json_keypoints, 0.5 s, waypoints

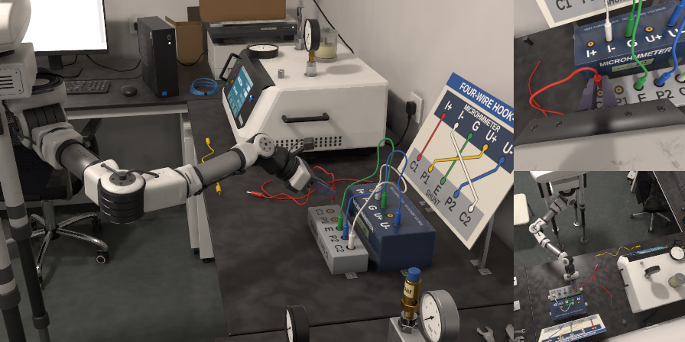R 918 -166 113, 82 -7 -57, -8 -100 1, 11. Camera 418 -1430 804, 22 88 -42, 97 -24 -1
{"arm": {"points": [819.6, -157.9, 181.8, 918.9, -150.3, 113.0, 916.5, -181.4, 113.1]}}

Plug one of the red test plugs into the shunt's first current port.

{"arm": {"points": [817.7, -148.5, 163.6, 917.7, -146.0, 96.6, 916.2, -166.0, 96.5]}}
